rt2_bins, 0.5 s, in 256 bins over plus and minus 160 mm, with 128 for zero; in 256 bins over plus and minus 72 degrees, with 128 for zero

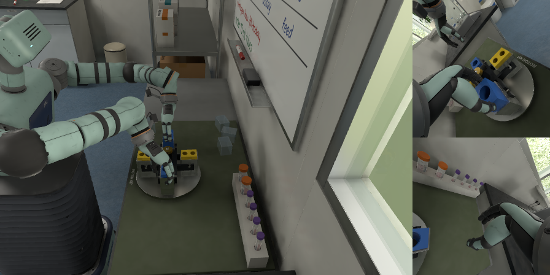R 553 -242 200, 0 0 -100, 71 -71 0, 47, tips 12 9 105, 18 69 105, 4 69 105. L 556 16 157, 2 0 -100, -3 100 0, 51, tips 12 -6 104, 17 -70 105, 3 -71 105. Base. Camera 619 -842 801, 8 79 -61, 100 -7 4

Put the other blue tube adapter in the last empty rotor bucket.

0 128 128 128 128 128 128 104 128 128 128 128 128 128 128 128 128 128 128 107 128 128 128 140 128 128 128 128 128 128 128 128 128 128 128 128
